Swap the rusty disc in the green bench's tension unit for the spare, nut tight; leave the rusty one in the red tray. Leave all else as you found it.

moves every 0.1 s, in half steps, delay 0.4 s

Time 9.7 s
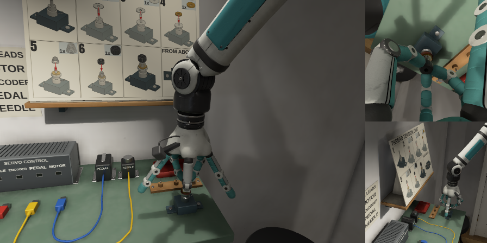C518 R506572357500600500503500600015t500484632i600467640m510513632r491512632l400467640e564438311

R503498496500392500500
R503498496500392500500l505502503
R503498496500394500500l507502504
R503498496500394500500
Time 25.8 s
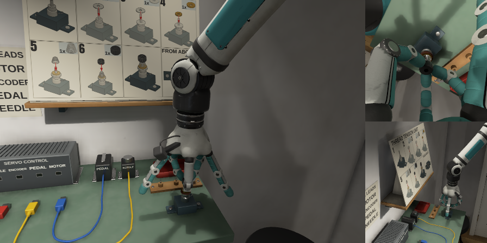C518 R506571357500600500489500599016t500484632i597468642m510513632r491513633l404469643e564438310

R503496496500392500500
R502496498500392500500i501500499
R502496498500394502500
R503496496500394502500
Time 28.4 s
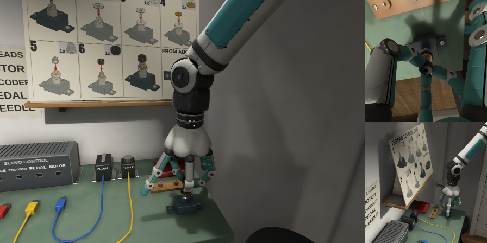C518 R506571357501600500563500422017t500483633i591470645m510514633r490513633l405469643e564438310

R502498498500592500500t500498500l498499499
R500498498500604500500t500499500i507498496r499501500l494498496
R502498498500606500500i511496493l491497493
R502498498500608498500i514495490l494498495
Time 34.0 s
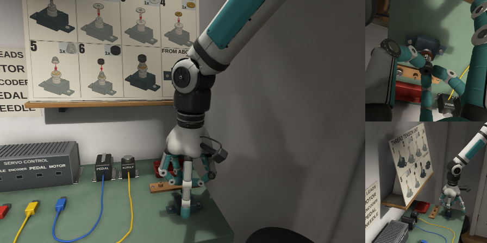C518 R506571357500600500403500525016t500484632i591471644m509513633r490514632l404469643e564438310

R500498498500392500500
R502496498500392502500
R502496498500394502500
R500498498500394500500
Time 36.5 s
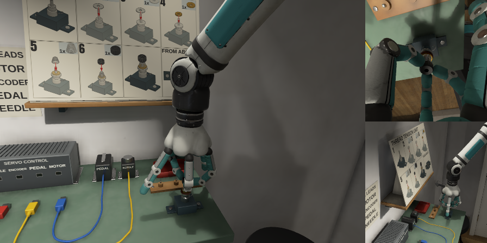C518 R506571357500600500560499420020t500483633i589471645m511515633r490515633l405469643e564438310

R500498498500608500500i511496494l491497493
R500498498500608500500i512496492l490497492
R502498498500608500500i512496491l493498495
R502498498500608500500i510496492l494498495
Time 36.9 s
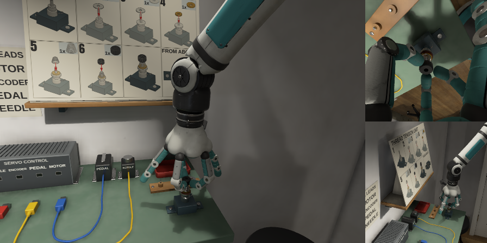C518 R506571357500600500513500401023t500481632i593470643m512516632r489516633l403468642e564437310

R502498498500608500500l491497492
R502498498500606500500i504498496l494498495
R502498498500606500500i503499498l495498495
R502498498500608500500
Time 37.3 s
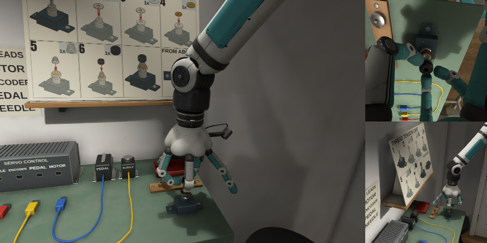C518 R506571357500600500437500422024t500481632i606466635m512516632r489516632l396466637e564438310

R500496498500608500500
R500496498500608500500
R502498498500606500500
R502498498500606500500
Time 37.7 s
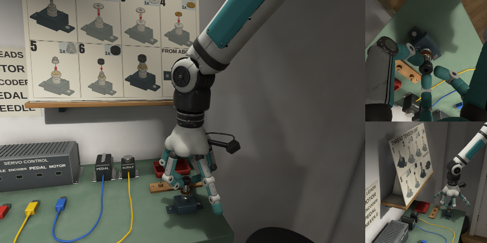C518 R506571357500600500400500491024t500481632i612463629m512516632r489516632l389464630e564437310

R502498498500608500500
R502498498500608500500
R502498498500608500500
R502498498500608500500
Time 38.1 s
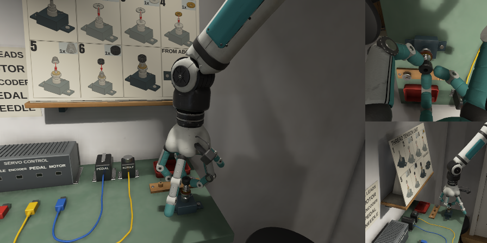C518 R506571357500600500424500565024t500481632i613463629m512516632r489516632l388463629e564437310

R500498498500606500500
R500498498500606500500
R502498498500608500500
R502498498500608500500
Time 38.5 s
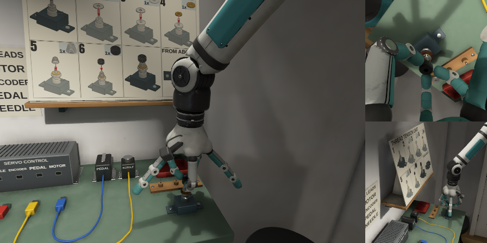C518 R506571357500600500494500600024t500481632i613463629m512516632r489516632l388463629e564437310

R502498498500606500500
R502498498500606500500
R502498498500608500500
R502498498500608498500
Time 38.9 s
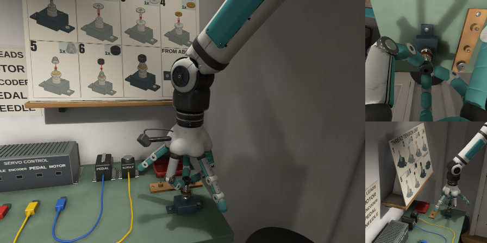C518 R506571357500600500568500574024t500481632i613463629m512516632r489516632l388463629e564438310

R502498498500608498500
R500498498502586500500
R500498498502544500500
R502498498500512500500
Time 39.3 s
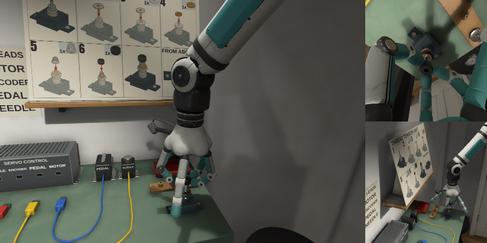C518 R506571357500600499600500503024t500481632i613463629m512516632r489516632l388463629e564438310

R502498498
hold
hold
hold
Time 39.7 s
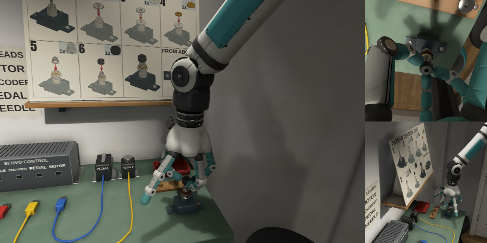C518 R506571357500600500589500455024t500481632i613463629m512516632r489516632l388463629e564438310

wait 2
Rt500503500m498498500r501497500
R502498498500496500500t500504500m497496500r502496500
R502498498500484500500t500504500r503496500
R502498498500468500500t500499500m497496500r501498500
R502498498500436500500t500502498i499501501m499498498r502498498l501500501
R502498498500408500500t500506496i496502504m497496496r503496496l504501503
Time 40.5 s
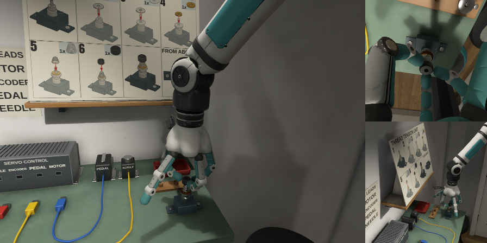C518 R506571357500600500589500455021t500482632i613463629m511515633r489515633l388463629e564438310

R500498498500396502500t500509494i494502505m496495494r505495494l506502505
R500498498500392502500t500508495i494502505r504495495l506502505
R502496498500392502500i494502505m496494496r505494496l506502505
R502496498500392500500i494502505l506502505
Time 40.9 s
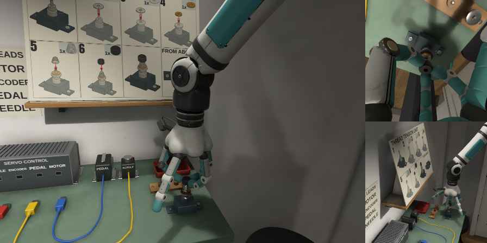C518 R506571357501600500599499489017t500483632i612464630m510513633r490513633l388463630e564438310

R502496498500392500500i494502505l506502504
R502496498500392500500i494502504l506502504
R502496498500394502500l506502504
R502496498500394502500l506502504
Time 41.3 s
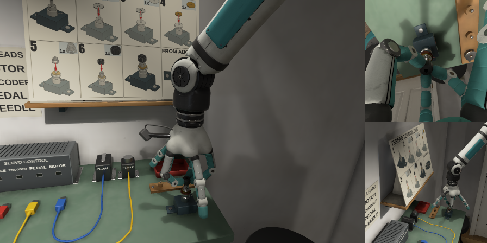C518 R506571357500600500577500564016t500484632i605466636m509513632r490513632l395466636e564438310

R502494498500392500500i496501502m496494495l507502504
R502496498500392500500i495501503r504494495l507502504
R500498498500392500500
R500498498500392500500i496501502l503502502
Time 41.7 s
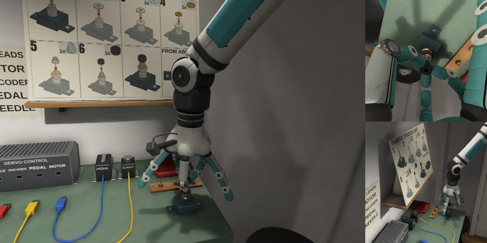C518 R506571357500600500508500600016t500484632i598468641m509513632r490513632l403468641e564437310

R502496498500392500500
R502496498500392500500
R502496498500392502500i498501501
R500498498500414502500
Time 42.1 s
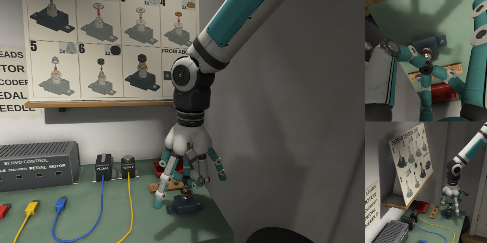C518 R506570357500600500434500575016t500484632i594469643m510513632r490513632l410470645e564437310

R502498498500456500500
hold
R502498498500498500500
hold
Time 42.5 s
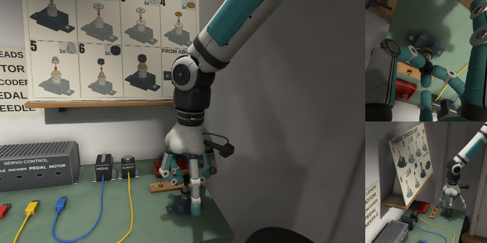C518 R506570357500600500400500506016t500484632i591470644m509513632r490513632l410471645e564437310

hold
R502486498
R500474500500508500500
R490470510500538500500
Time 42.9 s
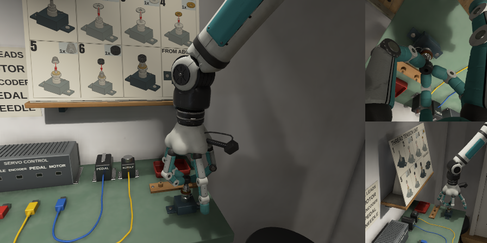C518 R506570357500600500400500494016t500484632i590471645m509513632r490513632l411471645e564437310

R477472525500572500500
R460480544500588500500
R450490556500590500500
R447500558500590498500
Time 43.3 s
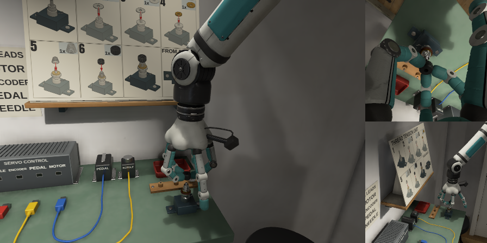C518 R506567357500600500400500500016t500484632i590471645m509513632r490513632l411471645e565436309

R452508553500590500500
R465516541502592500500
R477520526502586500500
R490526510502552500500
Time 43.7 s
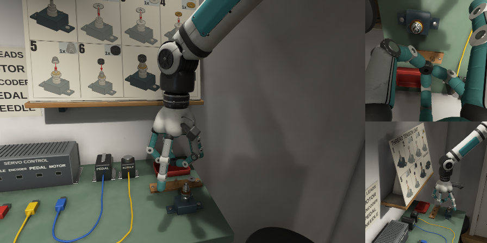C518 R497564367500600499420500560016t500484632i590471645m509513632r490513632l411471645e562441313

R498530502502518502500
R502530498
R503530496
R503532496500500500500
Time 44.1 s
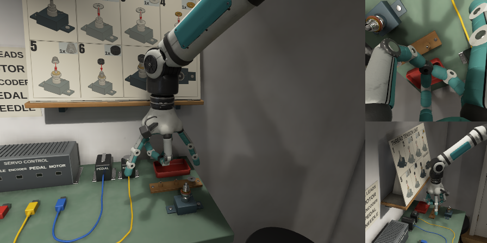C518 R489568376501600500470501596016t500484632i590471645m509513632r490513632l411471645e556451319

R500532498
R500532498
R503528496
R503516496
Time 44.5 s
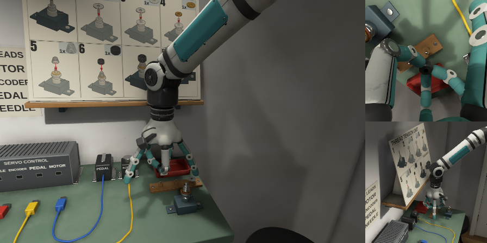C518 R489575376500600500473500596016t500484632i590471645m509513632r490513632l411471645e555455320

R502504498
hold
hold
hold
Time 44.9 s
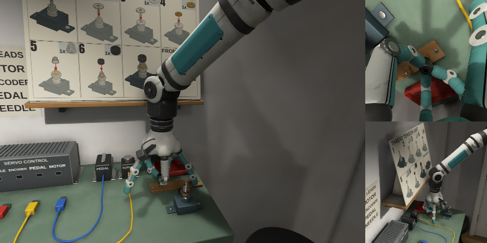C518 R489582376500600500473500596016t500484632i590471645m509513632r490513632l411471645e553459322

R500498498
R500500498
R500504498
R502506498
R503506496i499500500m497494496r503494496
R503504496
hold
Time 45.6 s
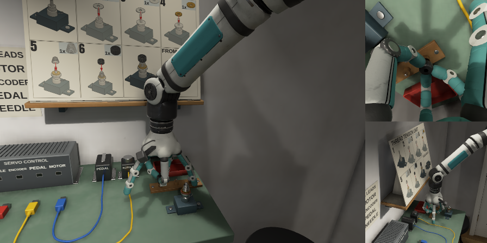C518 R489582376500600500473500596016t500484632i590471645m509513632r490513632l411471645e553460322

hold
hold
Rt500504497m498497498r502497498
Rt500501500m500499500r500499500
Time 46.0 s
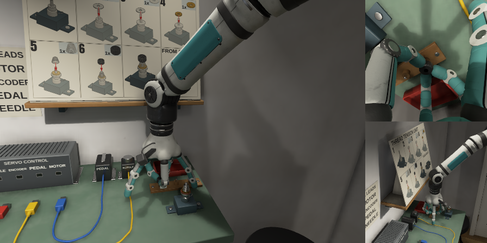C518 R489584376500600500473500596016t500484632i589471645m510513632r490513632l411471645e553461322

Rt500499500m500501500r500501500
Rm500501500r500501500
Rt500499499m501501499r499501499
Rt500499499
Rt500495499i501500499m503504499r497504499l498499499
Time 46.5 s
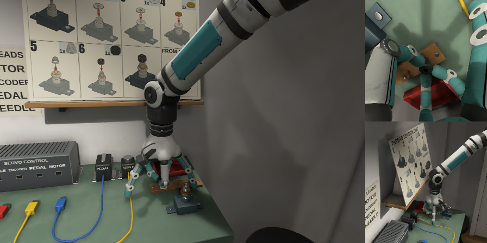C518 R489584376500600500473500596017t500483633i589471645m510513633r490513633l411471645e552461322

Rt500495500i512496493m503504500r497504500l488496493
Ri516495491l487495492
R500498498t500499501i514496491l487496492
R500492498i511496491l488496491
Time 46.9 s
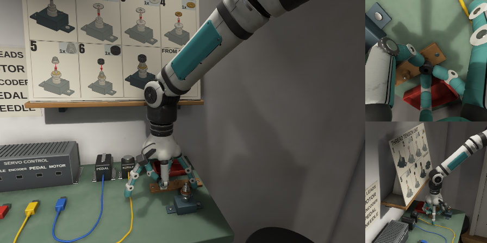C518 R489584376500600500473500596021t500482632i589471645m511515632r489515632l410471645e552461322

R502480498i509497493l491497492
R502470498l495498496
R502466498l496499496
R505462493i501500499
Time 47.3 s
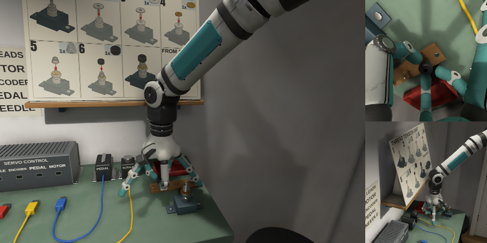C518 R489584376500600500473500596030t500477632i604466636m514518632r486518632l396466637e552461322

R510452488l497499497
R523446474
R540448454
R553458440
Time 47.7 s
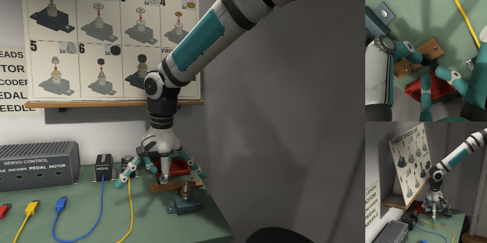C518 R489578376500600500473500596030t500477633i612463630m514518632r486518632l390464631e554458321

R558474435
R553494440
R543512453
R527524470
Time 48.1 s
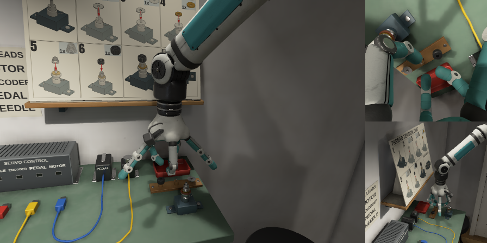C518 R495568369500600500473500596030t500477633i613464629m514518632r486518632l387464629e558447316

R512530488
R505534497
R502534498
R502524498
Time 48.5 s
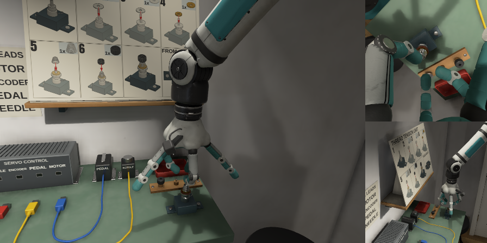C518 R505568357500600500473500596030t500477633i613463629m514518632r486518632l387464629e564437310

R502510498
hold
hold
hold
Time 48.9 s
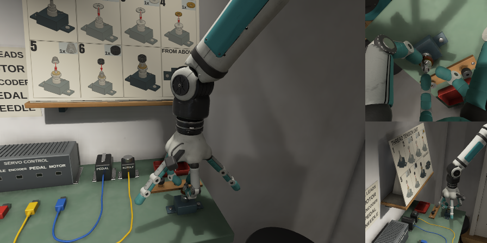C518 R506576357500600500473500596030t500477633i613463629m514518632r486518632l387464629e562440311

Rt500504500m498498500r502498500
Rt500505500m497497500r503497500
Rt500505500m497497500r503496500
Rt500505500m497496500r503496500
Rt500505500m497496500r503496500
Rt500505500m497496500r503496500
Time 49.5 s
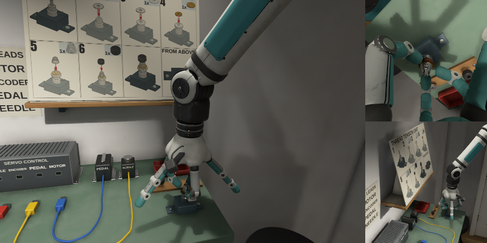C518 R506576357500600500473500596028t500478633i613463629m513518632r487518632l387464629e562440312

Rt500503500m497496500r503496500
Rt500502498m499498498r501498498
Rt500506495i496501504m497496496r503496496l504501504
Rt500509492i494502505m495494493r505494493l506502505
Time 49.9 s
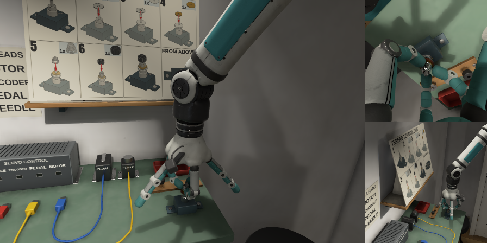C518 R506576357500600500473500596018t500484633i613463629m510514632r490514632l387464629e562440312

Ri494502505m495493494r505493494l506502505
Ri494502505l506502505
Ri494502505l506502505
Ri494502505l506502505
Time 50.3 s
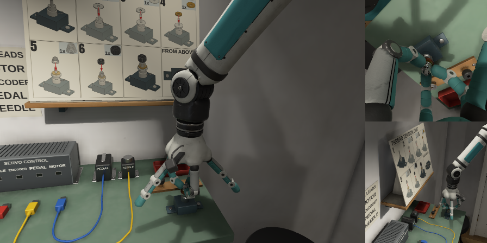C518 R506576357500600500473500596015t500485633i612464630m509513633r490513633l388464630e562440312

Ri494502504l506502504
R502494498i495502503l505502503
R502484498
R500474498i495501503l505501503
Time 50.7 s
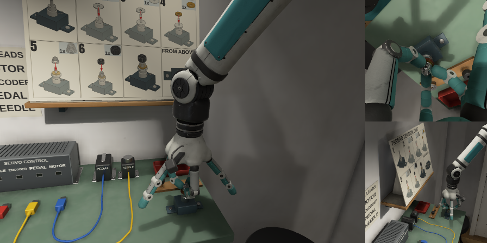C518 R506576357500600500473500596015t500486633i605466636m509513633r490513633l395466636e562440312

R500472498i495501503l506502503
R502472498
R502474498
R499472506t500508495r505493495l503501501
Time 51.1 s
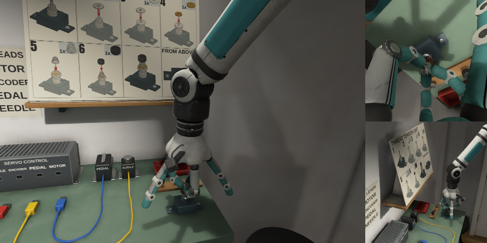C518 R506575357500600500473500596015t500486633i598468641m509513633r490513633l402469641e562440312

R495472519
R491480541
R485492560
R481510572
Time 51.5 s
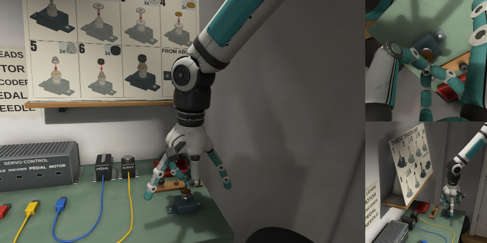C518 R506570357500600500473500596011t500488631i593469644m508512632r491512632l408470644e564437310

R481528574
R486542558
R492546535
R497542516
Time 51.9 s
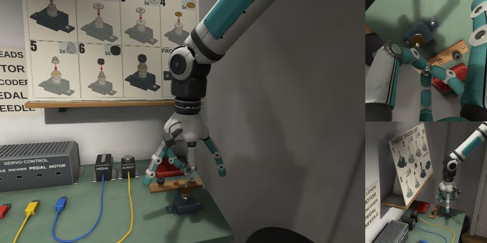C518 R504566365500600500473500596011t500488631i593469644m508512632r491512632l411471645e564439313

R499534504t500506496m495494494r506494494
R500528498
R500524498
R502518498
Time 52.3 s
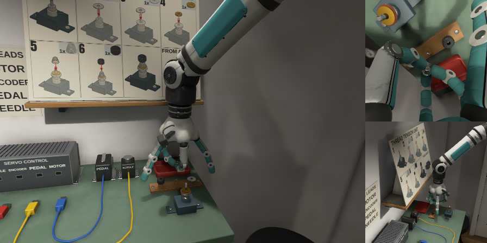C518 R500574378500600499473501596011t500488631i593469644m508512632r491512632l411471645e560450321

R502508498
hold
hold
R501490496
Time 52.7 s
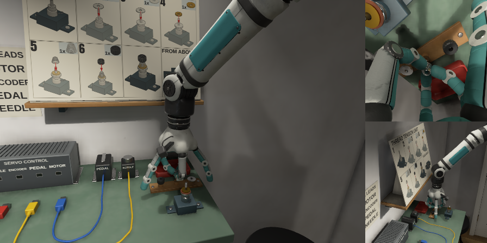C518 R500581379500600500473500596011t500488631i593469644m508512632r491512632l411471645e558455323

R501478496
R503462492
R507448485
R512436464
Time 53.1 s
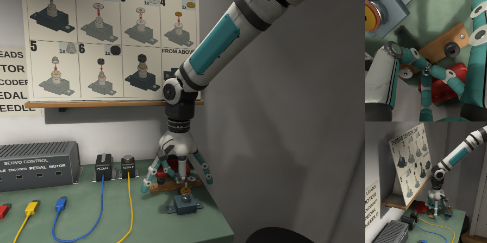C518 R500582379500600500473500596011t500488631i593469644m508512632r491512632l411471645e558455324

R516434440
R522448423
R525472417
R520498430
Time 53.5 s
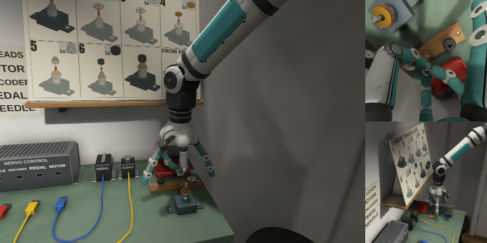C518 R501574377500600500473500596011t500488631i593469644m508512632r492512632l411471645e560450321

R514516454t500505497
R508522477
R503520492
R502512498
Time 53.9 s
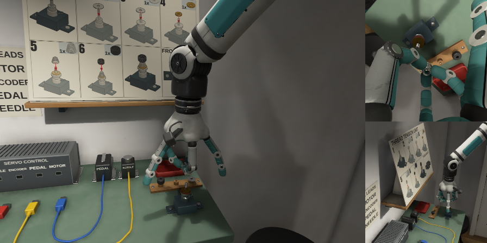C518 R505565361500600500473499596011t500488631i593469644m508512632r492512632l411471645e565437311

hold
hold
hold
hold
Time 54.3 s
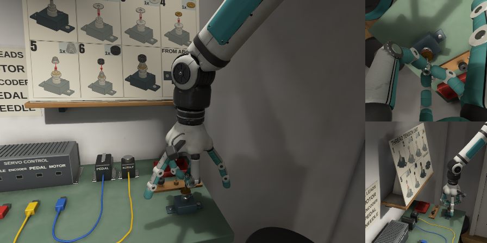C518 R506570357500600500473500596011t500488632i593469644m508512632r492512632l411471645e565437310

R502500498
R502502498
R502506498
R500508498
R500508498
R502508498
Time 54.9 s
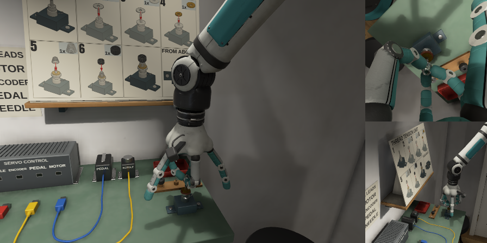C518 R506570357500600500473500596011t500488632i593469644m508512632r492512632l411471645e564437310

R502508498m494494494r507494493
R502510498
R500510498
R502508498
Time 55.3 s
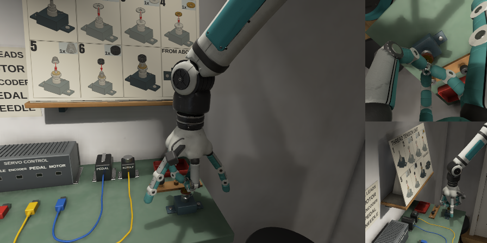C518 R506572357500600500473500596011t500488632i593469644m508512632r492512632l411471645e563438311

R502506498
R502506498
hold
hold
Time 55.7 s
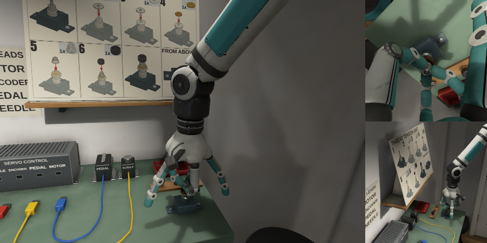C518 R506575357500600500473500596011t500488632i593469644m508512632r492512632l411471645e563439311

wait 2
Rt500503499m497497497r503497497
Rt500501500m500499500r500499500
Rt500499500m500501500r500501500
Rm501501500r500501500
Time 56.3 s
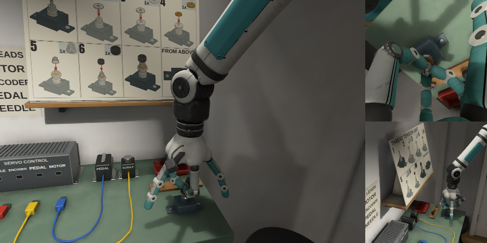C518 R506576357500600500473500596011t500488632i593469644m508512632r492512632l411471645e562440312

Rt500499499r499501499
Rt500498499m501501499
Rt500494500i501500499m503504500r497504500l498499499
Rt500494500i510497493l489496494
